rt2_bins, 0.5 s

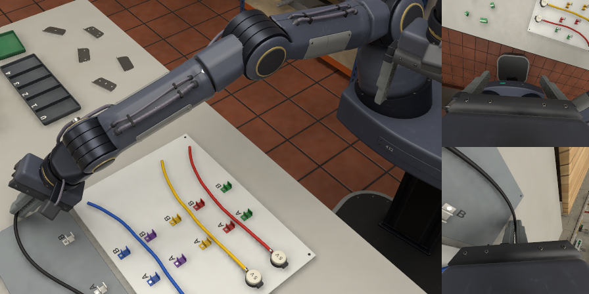R 774 -507 32, 48 -51 -71, 48 -52 70, 5. L 377 -8 289, 0 0 -100, 0 -100 0, 110. Camera 931 97 746, -52 -44 -73, -65 76 0

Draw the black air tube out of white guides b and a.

0 128 129 127 127 127 127 209 128 128 128 128 128 128 0
